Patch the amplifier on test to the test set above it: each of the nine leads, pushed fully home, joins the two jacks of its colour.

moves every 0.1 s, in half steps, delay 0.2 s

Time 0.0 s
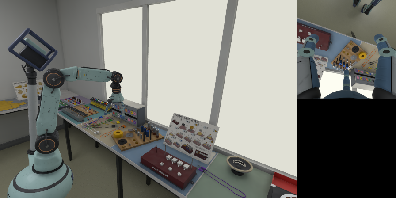C518 R448610513501600500437500578142t500418647i571541647m429541647e371543473

hold
B501501501
B502504504
B505508508
B507512512
B510516516
B512520519
B514524522
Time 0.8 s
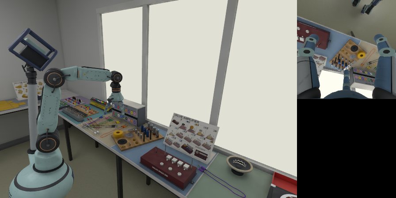C518 R446610522501600500435500576142t500418647i571541647m429541647e370543480

B516527526
B517530529
B518532531
B520534533
B521536534
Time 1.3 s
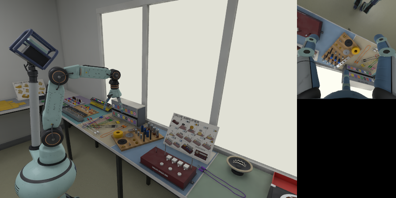C518 R437610548501600500428500569142t500418647i571541647m429541647e365543498

B521537536
B522538537
B522539537
B522539538
B522539538
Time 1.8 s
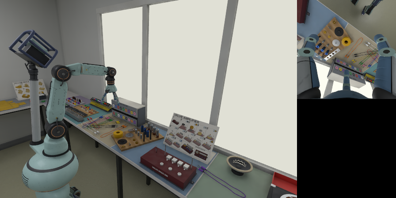C518 R422610577501600500420500560142t500418647i571541647m429541647e357543522

B522538537
B521537535
B520535534
B519532531
B518530529
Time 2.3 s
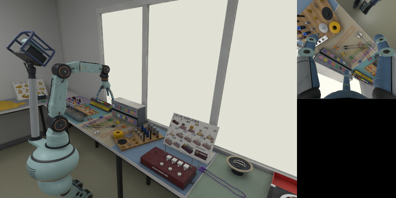C518 R402610609501600500412500548142t500418647i571541647m429541647e345543544

B516528527
B514525524
B513521521
B510517517
B508514513
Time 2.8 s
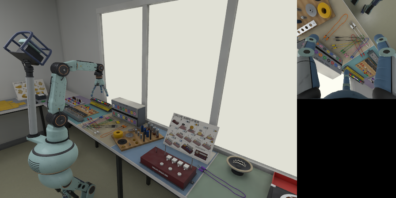C518 R382610632501600500407500538142t500418647i571541647m429541647e334543559

B506510509
B504505506
hold
hold
hold
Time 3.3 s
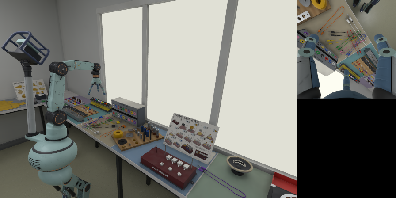C518 R376610638501600500406500535142t500418647i571541647m429541647e331543564

hold
hold
hold
hold
hold
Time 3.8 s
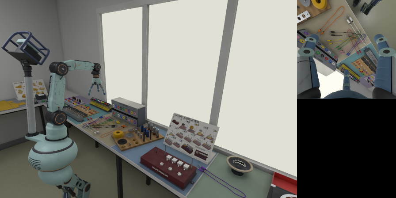C518 R376610637500600501406500535142t500418647i571541647m429541647e331543563

R504514506496498494500t500502500i498499500m502499500
R510534514492496484500t500512500i490494500m510494500
R518564526488492472500i490494500m510494500
R526588534486488462500t500510499i491495499m509495499
R532608540484482456500t500507499i491495499m509495499
R534620544486476452500t500506500i490495500m510495500
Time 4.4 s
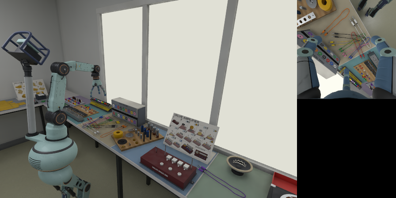C518 R381622642519598493406521529123t500430647i560535647m440535647e332545570

R536622544490470456500t500506500i489494500m511494500
R538624544492466460500t500506500i489494500m511494500
R538624542496464466500t500507500i490494500m510494500
R538622542500464474500t500508500i490494500m510494500
R540624542502462484500t500508500i490494500m510494500
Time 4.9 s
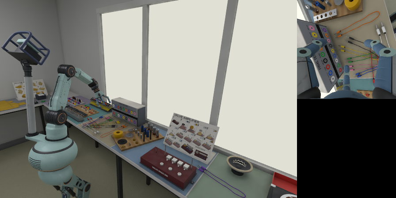C518 R392654654556582494417556501093t500440646i545526646m455526646e336553589

R540622542504462492500t500509500i490494500m510494500
R538614538506466498500t500509500i490494500m510494500
R534602532506472502500t500511500i490494500m510494500
R524570522506482504500t500512500i490494500m510494500
R516542512504488504500t500512500i490494500m510494500
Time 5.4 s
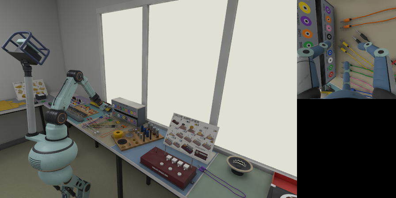C518 R402685665561578515425563478062t500454646i531518647m469518647e345568606

R510520506t500512500i490494500m511494500
R504508504t500512500i495497500m505497500
Rt500512500i495497500m505497500
Rt500509500i499499500m501499500
Rt500509496i485491493m516491493
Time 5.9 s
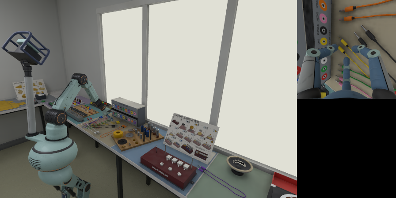C518 R405691667559579519425562475033t500471647i520511647m480511647e348572609

Rt500504500i499499500m501499500
Rt500512495i485491492m515491492
Rt500500502i506504503m494504503
hold
hold
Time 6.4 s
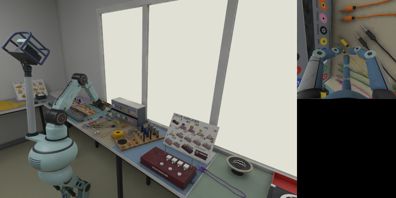C518 R405691667559579519425562475006t500486644i508505642m492504642e348572609

R508510506
R516520512500504500500
R524532520500508502500
R530540526502508500500
R528542522502508500500
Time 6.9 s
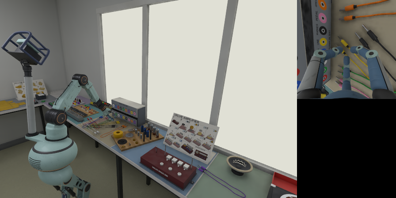C518 R408695670559579517424561477023t500480646i517510647m483510647e350576612

R522538516
R514530510500502500500
R506526504
R502522502
R500518500
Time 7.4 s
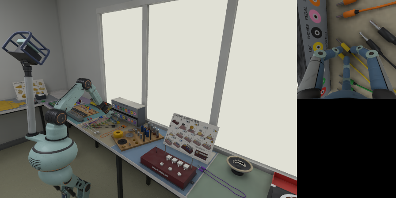C518 R413704674559579515423561481023t500480647i517510647m483510647e354586618

R500514498
R500512500
R502512500m499503501
Rm499504501
Ri501505502m498505502
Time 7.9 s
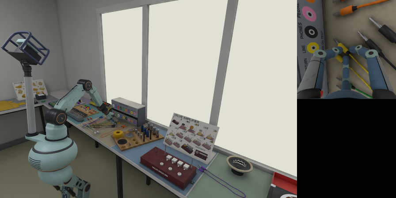C518 R412707674559579516423561481020t500480647i517506645m484506645e355587619

Ri501506502m498506502
Rt500495500i489497500m511497500
Ri479491490m521491490
Ri481492491m519492491
Ri489497494m511497494
Ri489500496m510500496
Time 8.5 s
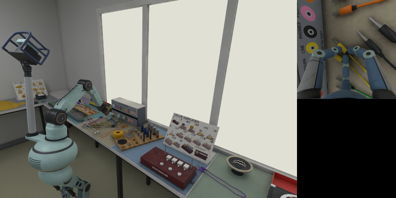C518 R413708674559579515423561481012t500476647i509501643m491501643e355588619

hold
Ri489500495
R500500500
hold
hold
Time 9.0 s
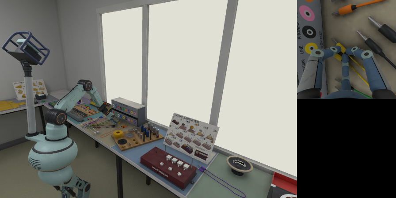C518 R413708674559579515423561481012t500476646i509501644m491501644e355588619

R500496500
R500492500
R500482500500494498500
R500470500498488496500
R502454498494476490500
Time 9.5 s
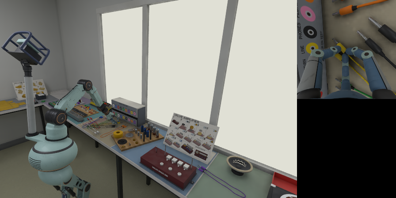C518 R413706674559579516424562479012t500476646i508501644m491501644e355586618

R504444496490464486500
R508452496488454484500
R514470498486452484500
R514498502484454486500
R514518504484458488500
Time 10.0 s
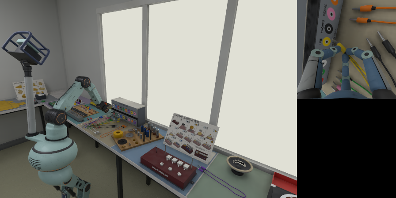C518 R415694673561573530444567450012t500476646i508502644m491501644e354577611

R510522504488470492500
R504514504492482496500
R502508502
R502504500498496500500
R500500500500498500500
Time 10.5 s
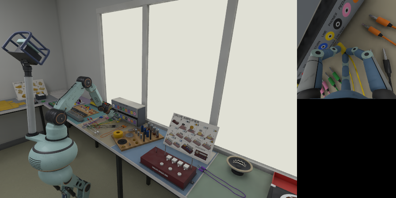C518 R416698674558573537463564432012t500476646i508502644m491501644e357579611

R500500500
hold
hold
hold
R504498504498496498500
R506498508496494496500
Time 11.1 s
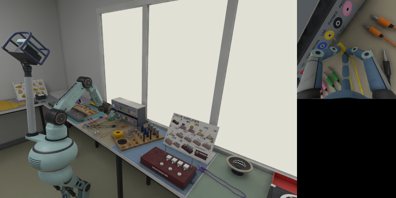C518 R417698674557573538464564432012t500476646i508502644m491501644e358579611

R510498512496492494500
R512498514496492494500
R512498514
R510500512
R508500510
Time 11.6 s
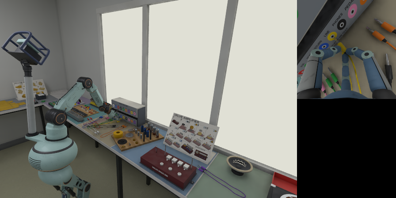C518 R419698677558572538470563428012t500476646i508502644m491501644e358581612

R506500506
hold
hold
hold
R506498510
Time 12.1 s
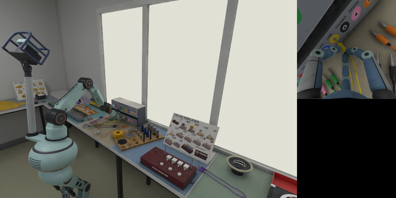C518 R420698679558572538470563428012t500476646i508502644m491501644e359582613

R514496518
R516496520
R518496520
R522498524
R522496524
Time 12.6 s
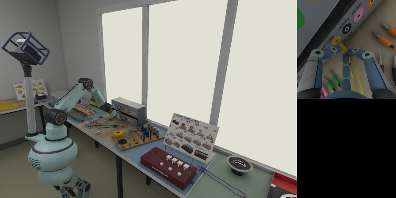C518 R423697682558572538470562428013t500476646i508506644m491504645e360583613

R526496528
R528498530
R526500528
R514502514
R504506500
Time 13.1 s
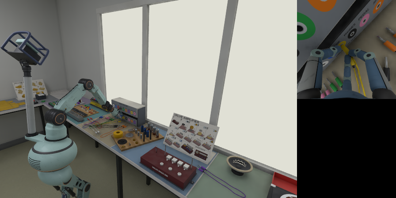C518 R425696685557573538470562427018t500475647i508511645m490510645e361585614

R494512488
R492510490i491493494m511494494
R494506494i490498495m510499496
Ri490501496m509502497
R498502496
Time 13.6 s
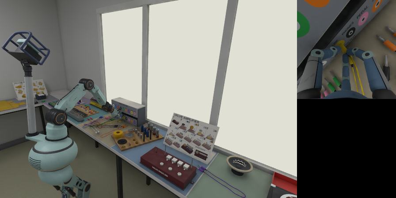C518 R424697684558572538470563428012t500475647i508503644m491502644e360584614

hold
Ri491502496m508503497
Rt500505500i510508503m491509502
R498502498i512509504m489511503
R500500498t500504500i513510504m488511503
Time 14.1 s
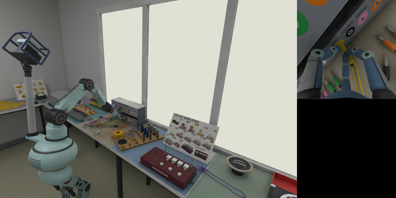C518 R424697684558572539470563428013t500476647i509503644m490503644e360584614

R500496500t500501500i506504501m495504501
R498492498i500500499m500499500
R492480492i498498499
R488466486500502500500m502498500
R482448482506512502500i499499500
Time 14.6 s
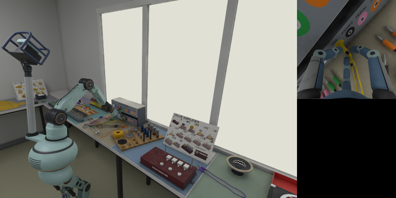C518 R423694682558572538470563428025t500480647i518511646m482511647e360582613

R474442474512524506500
R460446460518540512500
R445460445522554516500
R429482431520560518500
R427504427514562518500
